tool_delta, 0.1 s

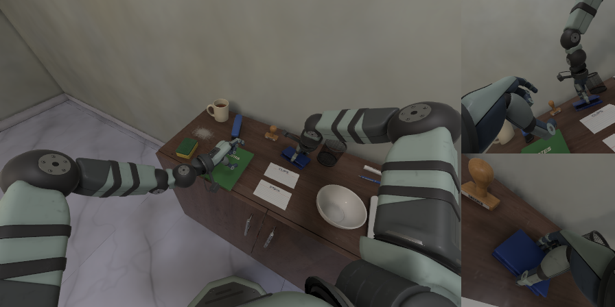R 290 591 501, -19 98 0, 70 14 70, 66, tips 13 -3 105, 18 77 106, 3 77 105, -10 76 102. L 31 466 397, 72 62 32, -31 70 -65, 42, tips 13 -2 99, 13 -77 100, 5 -36 62, -8 -34 56. Camera 1395, 0 76 65, 100 0 0

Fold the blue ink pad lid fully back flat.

R501507495516500503485t500508501i500494500m500498500r500499500 L500500500500500500499t499499500i500500500m500500500r500500500
